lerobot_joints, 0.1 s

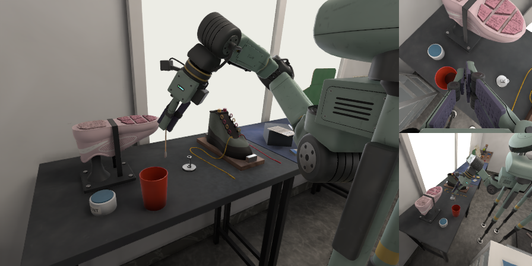R joints 29 112 -52 131 -80 92 72, 512 276 216, 43 32 -84, 61 -79 1, 1. Torso joints 538. Base. Camera 15 479 383, 80 -50 -34, -52 -85 3
{"j1.pos": 29.0, "j2.pos": 112.0, "j3.pos": -51.6, "j4.pos": 131.2, "j5.pos": -79.7, "j6.pos": 92.3, "j7.pos": 72.4, "grip.pos": 1, "t1.pos": 538.3, "forward.pos": 0.0, "left.pos": 0.0, "turn_left.pos": 0.0}

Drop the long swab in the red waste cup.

{"j1.pos": 19.9, "j2.pos": 113.2, "j3.pos": -53.0, "j4.pos": 130.1, "j5.pos": -81.9, "j6.pos": 95.4, "j7.pos": 79.9, "grip.pos": 0, "t1.pos": 537.8, "forward.pos": 0.1, "left.pos": 0.0, "turn_left.pos": 0.0}
